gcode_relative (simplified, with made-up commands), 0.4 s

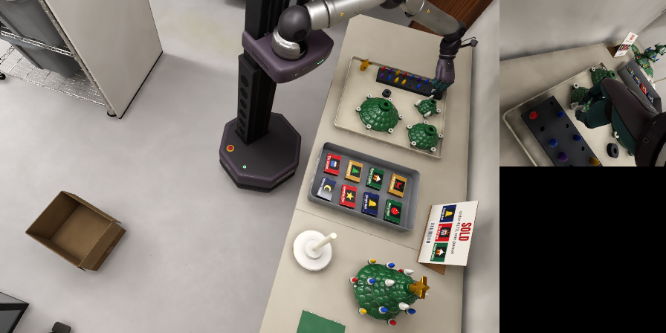R 475 540 920, 0 0 -100, 87 -50 0, 1, tips 15 34 124, 16 58 125, 7 43 71, -10 40 62, -21 40 56. Base. Camera 666 -672 1953, -31 28 -91, 58 81 5

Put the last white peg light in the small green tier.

G91 G1 X57.1 Y-20.0 Z-9.4 A0.0 B0.0 C0.3 S0.0
M100 (index) 0.3 1.1 0.5
M100 (middle) 0.1 0.1 -3.2
M100 (ring) 0.1 0.4 -3.0
M100 (little) -0.7 0.5 -2.2
